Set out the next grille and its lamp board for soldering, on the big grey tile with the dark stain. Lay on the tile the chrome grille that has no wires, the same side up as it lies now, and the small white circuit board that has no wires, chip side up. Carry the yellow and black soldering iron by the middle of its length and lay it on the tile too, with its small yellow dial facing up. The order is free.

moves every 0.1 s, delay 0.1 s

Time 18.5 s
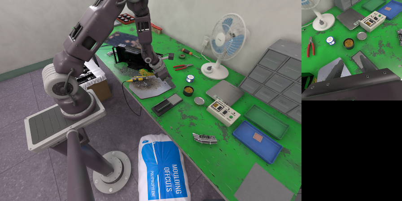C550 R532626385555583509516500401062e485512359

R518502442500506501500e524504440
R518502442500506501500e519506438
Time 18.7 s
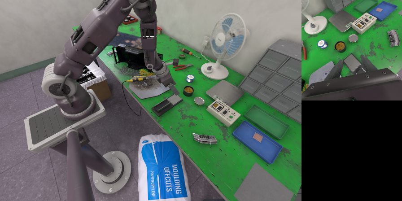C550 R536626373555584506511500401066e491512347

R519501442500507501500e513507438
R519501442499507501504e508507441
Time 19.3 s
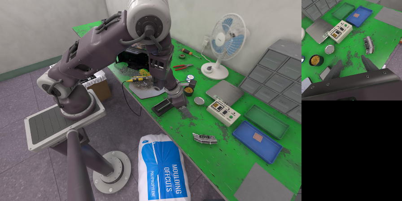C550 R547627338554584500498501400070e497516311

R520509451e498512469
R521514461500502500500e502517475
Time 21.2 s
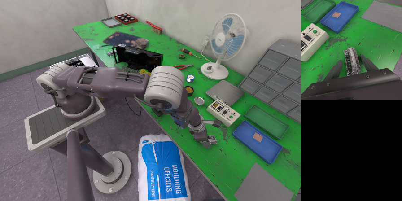C550 R570653312553585496491500400070e505544296

R500500500
R500500500500501500474
hold
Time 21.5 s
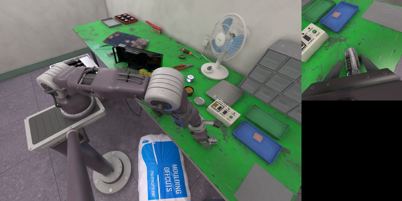C550 R570653312553585496491500400070e505544296

hold
hold
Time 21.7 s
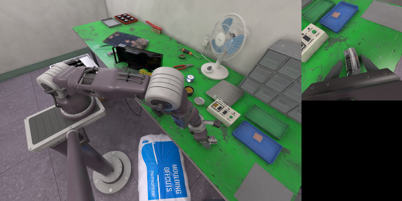C550 R570653312553585495490500400067e506544296

hold
hold
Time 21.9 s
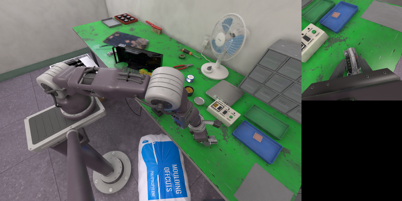C550 R570653312553585495490500400048e506544296

R500500500500500500495
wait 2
R500490500
R499478502
R495464506
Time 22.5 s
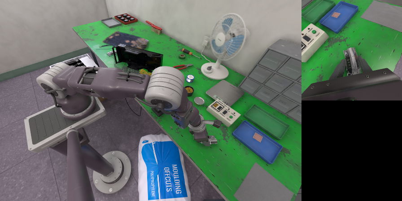C550 R570652312553585495490500400048e505543296

R490457512500499500500
R481458522
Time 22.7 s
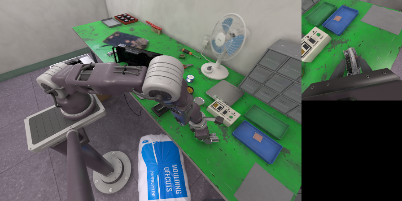C550 R570645313553585495490500400048e504537298

R472465532500498500500
R465478539
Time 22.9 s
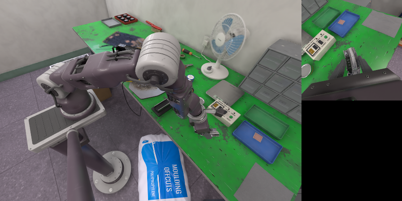C550 R566636317553585496491500400048e501528300

R462489543500498501500
R461497545500498501500
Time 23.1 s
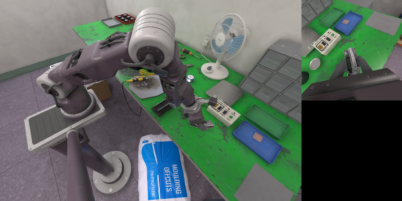C550 R559631325554584496492500400048e499521304

R461500545500497501500
R460501546
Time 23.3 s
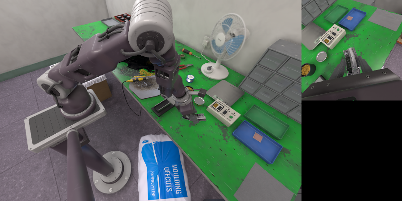C550 R552630333553585497494500400048e498519309

R460501546500497500500
R460501546
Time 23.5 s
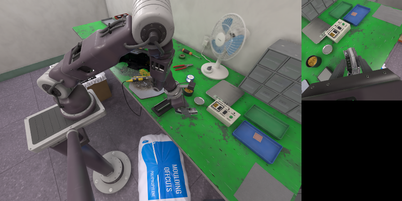C550 R544630343553585498495500400048e499518315

R461501545500498501500
R461500545500498501500
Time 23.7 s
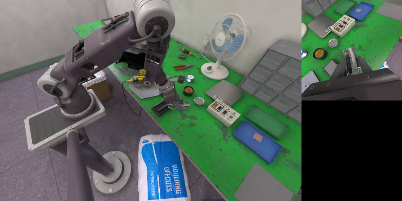C550 R535630352554584498497500400048e499518323

R461500544500497501500
R460500545500497500500
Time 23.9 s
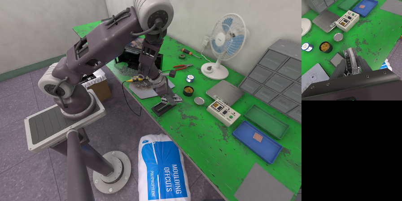C550 R528630361553585499498500400048e499518332

R460501545500497500500
R460501545
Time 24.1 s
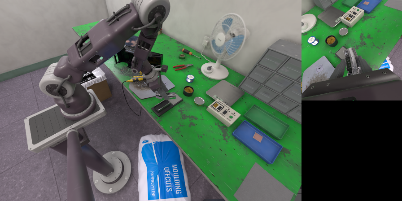C550 R519630370553585500501500400048e497519342

R462503544500498501500
R463512542500498501500
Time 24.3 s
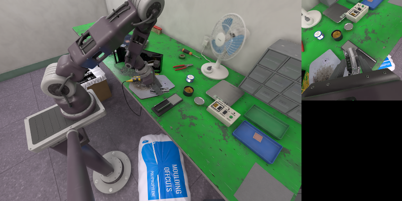C550 R511630379554584501502500400048e494519352

R466521539
R474531530501499500500
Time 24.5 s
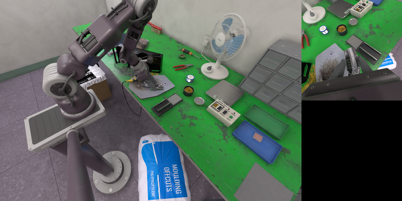C550 R504632388553585501503499400048e491522362

R482536520501499500500
R491535510
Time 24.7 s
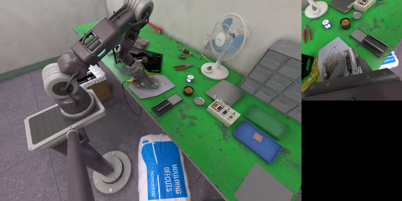C550 R498638395553585501504499400048e489528371

R496528504
R499519501
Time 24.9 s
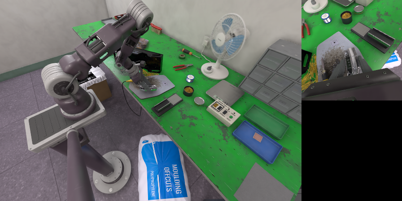C550 R496645397554584502504500400048e489536375

R499512500
hold
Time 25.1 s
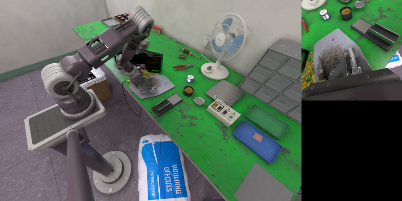C550 R495650397553585502504500400048e490541377

hold
hold
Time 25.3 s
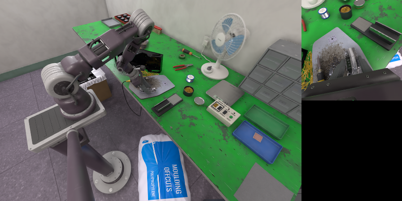C550 R495651397553585502504500400048e490542377

R501500500500500500518
hold
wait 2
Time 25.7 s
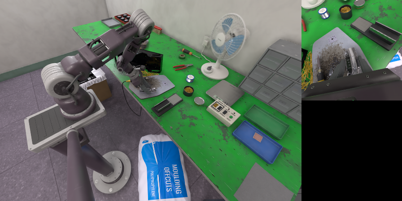C550 R495651397553585502504500400048e490542377

hold
hold
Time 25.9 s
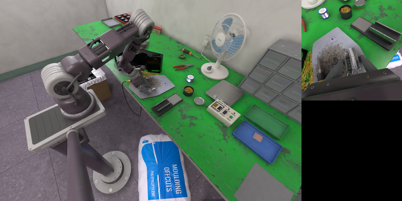C550 R495651397553585502504500400066e490542377

R499499500
R498491500
R496481500500500500507
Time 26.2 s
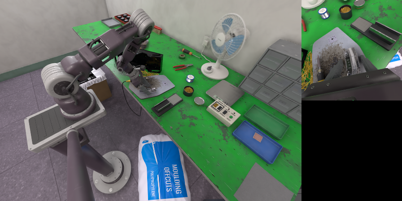C550 R495650397553585502504500400066e490542377

R494470500
R492464500500500500518
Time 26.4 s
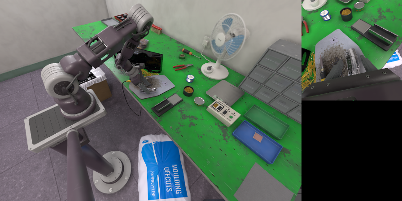C550 R494646397553585503505500400066e489538376

R492461500
R492462499499500500507
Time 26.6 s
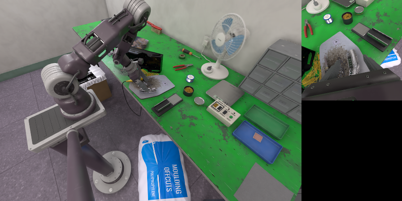C550 R493638397553585503505500400084e487531375

R493468499
R495476500
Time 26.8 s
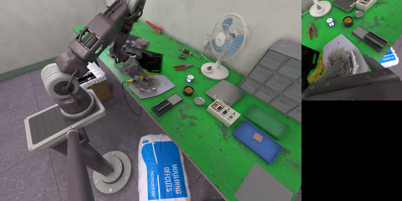C550 R491630397553585503505500400091e483523373

R498487500500500500500
hold
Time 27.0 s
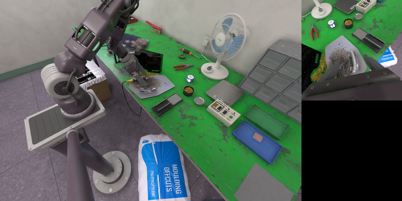C550 R490626397553585502505500400091e480517371

hold
hold
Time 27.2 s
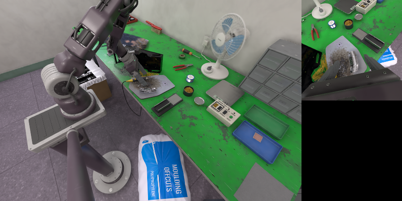C550 R490625397553585503505500400091e480516371

hold
hold
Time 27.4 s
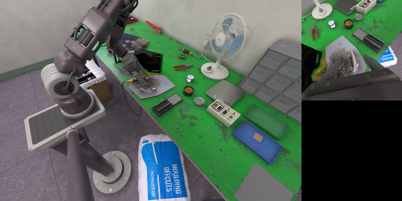C550 R490626397553585502505500400091e480516371

hold
hold
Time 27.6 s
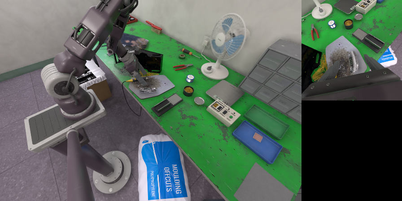C550 R490626397553585502505500400091e480516371

hold
hold
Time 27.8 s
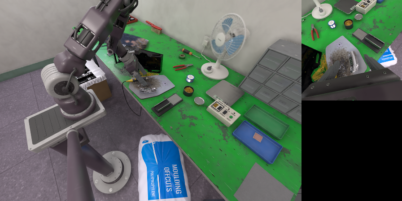C550 R490626397553585502505500400091e480516371

done
